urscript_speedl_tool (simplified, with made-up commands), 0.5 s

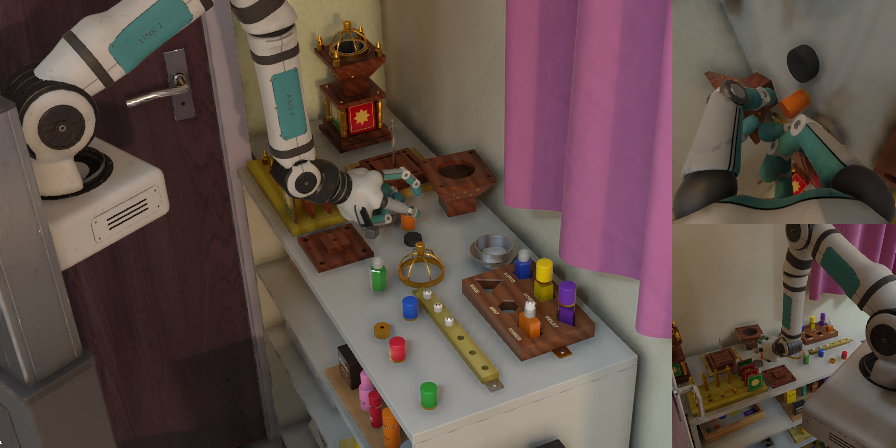R 40 1074 1646, 72 59 37, -59 25 77, 33, tips 0 -29 147, -22 7 87, -9 -14 111, -16 23 146, -39 -13 146. Base. Camera 1115, -4 55 83, 100 8 0

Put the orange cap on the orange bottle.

speedl(in_tool([0.025, 0.008, 0.020, 0.00, 0.00, 0.00]), a=5)
rq_move(199)
set_thumb([0.000, 0.000, 0.000])
set_index([0.000, 0.000, 0.000])
set_middle([0.000, 0.000, 0.000])
set_ring([0.000, 0.000, 0.000])
set_little([0.000, 0.000, 0.000])
set_base([0.000, 0.000, 0.000])
